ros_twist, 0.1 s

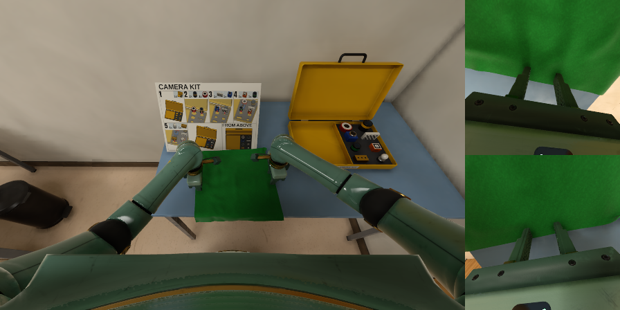R 445 -164 14, 0 0 -100, 100 8 0, 40. L 418 138 14, 0 1 -100, -100 -9 0, 42. Base. Head 0 56. Camera 108 0 676, 56 0 -83, 0 -100 0

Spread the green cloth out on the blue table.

right_twist: {linear: {x: 0.006, y: 0.001, z: -0.003}, angular: {x: 0.00, y: 0.00, z: 0.00}}
right_gripper: {position: 0.033}
left_twist: {linear: {x: 0.000, y: 0.000, z: 0.000}, angular: {x: 0.00, y: -0.03, z: 0.00}}
left_gripper: {position: 0.035}
cmd_vel: {linear: {x: 0.000, y: 0.000}, angular: {z: 0.00}}
head: {pan: 0.00, tilt: 0.00}
